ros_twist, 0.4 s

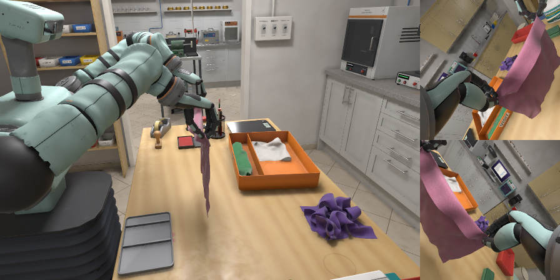R 486 -208 1198, 14 0 -99, 97 22 14, 0, tips 12 34 103, 17 45 104, 4 46 104. L 487 31 1202, 14 0 -99, -91 39 -13, 0, tips 13 -33 104, 18 -44 105, 3 -45 105. Base. Camera 431 -789 1448, 11 90 -41, 99 -13 -3

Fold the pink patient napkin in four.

right_twist: {linear: {x: -0.059, y: 0.089, z: -0.013}, angular: {x: 0.00, y: -0.01, z: 0.06}}
right_gripper: {position: 0.000}
right_thumb: {thumb_x: 0.000, thumb_y: 0.000, thumb_z: 0.000}
right_index: {index_x: 0.000, index_y: 0.000, index_z: 0.000}
right_middle: {middle_x: 0.000, middle_y: 0.000, middle_z: 0.000}
left_twist: {linear: {x: -0.062, y: 0.096, z: -0.003}, angular: {x: -0.01, y: 0.01, z: -0.04}}
left_gripper: {position: 0.000}
left_thumb: {thumb_x: 0.000, thumb_y: 0.000, thumb_z: 0.000}
left_index: {index_x: 0.001, index_y: 0.002, index_z: -0.002}
left_middle: {middle_x: 0.000, middle_y: 0.000, middle_z: 0.000}
cmd_vel: {linear: {x: 0.000, y: 0.000}, angular: {z: 0.000}}
